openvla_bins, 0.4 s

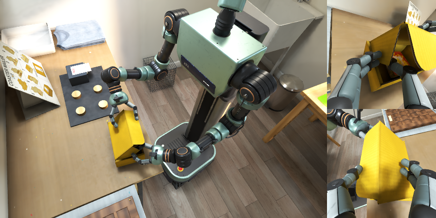R -184 59 1005, 29 95 14, -94 31 -14, 87, tips 0 -52 145, 12 51 147, -12 52 146. L -134 211 975, -94 0 33, 10 -96 28, 2, tips 0 10 145, 12 -7 145, -12 -12 146. Base. Camera 1028, 7 -57 -82

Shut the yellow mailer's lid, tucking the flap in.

127 129 129 128 128 130 174 128 128 128 128 128 128 128 128 128 128 125 124 128 128 128 10 128 132 129 128 125 129 128 123 128 128 128 128
